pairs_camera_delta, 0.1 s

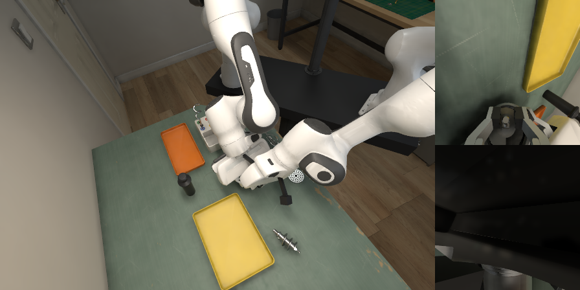R 113 107 743, 44 84 33, -81 53 -26, 62. L 133 133 724, -43 64 64, -80 6 -60, 17. Camera 727, -12 -57 -81

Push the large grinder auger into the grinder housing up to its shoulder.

R: position x=-1 y=-1 z=+0 rotation rx=-0.1 ry=+0.2 rz=-0.1 grip=-10 | L: position x=+4 y=+2 z=-6
